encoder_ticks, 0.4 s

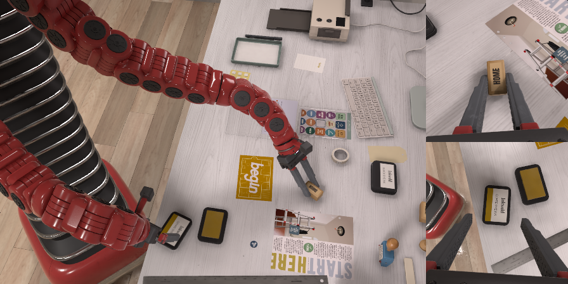R joints -30 19 8 12 38 -36 91, 574 154 96, -21 42 -88, 89 45 0, 80. L joints 28 19 10 4 44 -16 126, 672 575 20, 63 12 -77, 19 -98 0, 27. Torso joints 701. Camera 1101 13 1150, -51 30 -80, 56 83 -4
1712,2261,2136,2189,2480,1639,3085,80,2372,2268,2163,2091,2544,1870,3476,27,701

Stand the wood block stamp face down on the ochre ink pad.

1712,2260,2136,2190,2481,1639,3086,80,2333,2250,2194,2125,2558,1843,3534,0,701
